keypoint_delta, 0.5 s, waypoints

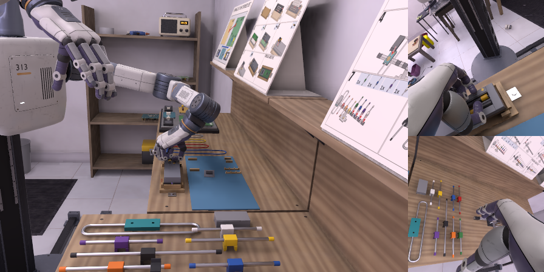R -211 95 589, 0 100 0, 93 0 -38, 96, tips 15 -12 123, 21 106 124, 4 106 125, -13 107 122, -28 104 102. L -96 391 1006, -1 99 17, 100 0 9, 6, tips 18 -31 107, 18 -61 108, 7 -44 70, -10 -40 62, -21 -40 56. Base. Camera 1210, 1 28 96, 100 -5 0

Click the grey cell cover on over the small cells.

R500500500 L500492500504501500495501500t500499499i500498500m500500504r500500504l500501503 B500500500
